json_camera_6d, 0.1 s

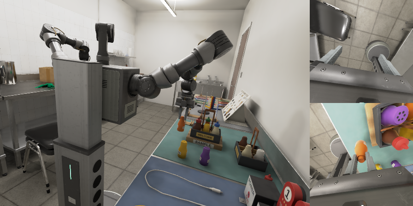R 174 93 965, -16 98 14, 90 20 -38, 25. L -612 -197 1328, -10 96 26, 94 18 -30, 110. Base. Camera 462, 10 -96 -27
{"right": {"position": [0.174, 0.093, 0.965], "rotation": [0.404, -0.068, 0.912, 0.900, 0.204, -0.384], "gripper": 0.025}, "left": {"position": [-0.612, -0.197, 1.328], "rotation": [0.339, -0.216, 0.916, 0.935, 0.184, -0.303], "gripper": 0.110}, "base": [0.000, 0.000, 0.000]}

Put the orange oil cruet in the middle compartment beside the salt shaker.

{"right": {"position": [0.197, 0.058, 0.932], "rotation": [0.512, -0.041, 0.858, 0.841, 0.226, -0.491], "gripper": 0.020}, "left": {"position": [-0.612, -0.197, 1.327], "rotation": [0.339, -0.217, 0.915, 0.935, 0.184, -0.303], "gripper": 0.110}, "base": [0.000, 0.000, 0.000]}
